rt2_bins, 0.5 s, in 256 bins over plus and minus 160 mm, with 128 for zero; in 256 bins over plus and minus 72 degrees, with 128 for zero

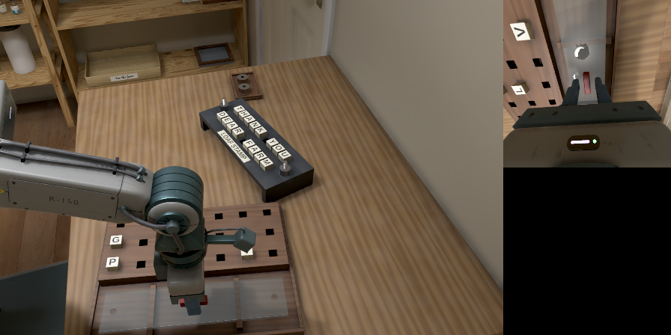R 471 -477 44, 0 0 -100, -22 -98 0, 30. Camera 448 -896 697, 21 70 -68, 95 -31 -2

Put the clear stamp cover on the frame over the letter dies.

0 128 128 125 128 128 128 255
